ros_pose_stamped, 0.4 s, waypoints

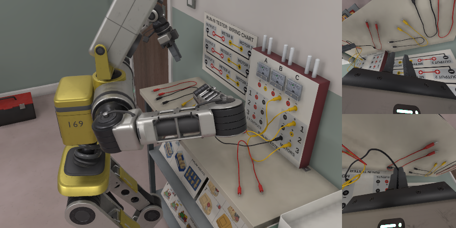R 410 75 102, 35 46 -82, -79 61 0, 2. L 312 387 244, 44 -15 -88, 31 95 0, 23. Base. Camera 111 -972 798, 10 85 -52, 99 -13 -1
right_pose: {position: {x: 0.4104, y: 0.0746, z: 0.1016}, orientation: {x: -0.422, y: 0.855, z: 0.135, w: 0.269}}
right_gripper: {position: 0.0016}
left_pose: {position: {x: 0.3118, y: 0.3871, z: 0.2441}, orientation: {x: 0.154, y: 0.958, z: -0.039, w: 0.238}}
left_gripper: {position: 0.0228}
base: {forward: 0.0000, left: 0.0000, turn_left: 0.000}

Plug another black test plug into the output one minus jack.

right_pose: {position: {x: 0.4016, y: 0.0657, z: 0.0478}, orientation: {x: -0.422, y: 0.855, z: 0.134, w: 0.268}}
right_gripper: {position: 0.0000}
left_pose: {position: {x: 0.3119, y: 0.3872, z: 0.2439}, orientation: {x: 0.154, y: 0.958, z: -0.039, w: 0.238}}
base: {forward: 0.0001, left: 0.0000, turn_left: 0.000}
